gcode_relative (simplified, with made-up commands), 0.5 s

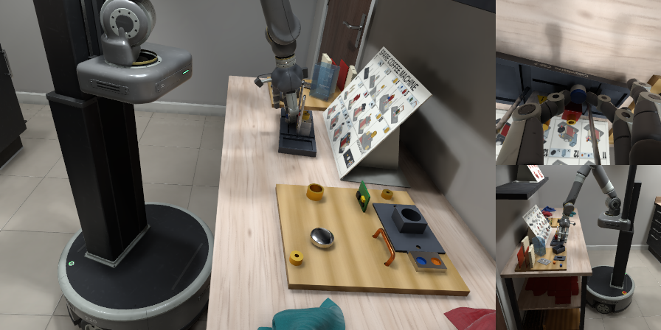R 464 261 849, 20 14 -97, -45 89 4, 23, tips 0 -24 175, 30 95 177, 0 22 177, -30 96 176. Base. Camera 642 -781 1329, -24 80 -55, 94 34 8

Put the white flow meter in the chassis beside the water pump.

G91 G1 X0.0 Y0.0 Z0.0 A0.0 B0.0 C0.0 S31.7
M100 (thumb) 0.0 -25.4 7.8
M100 (middle) 0.0 35.7 14.0
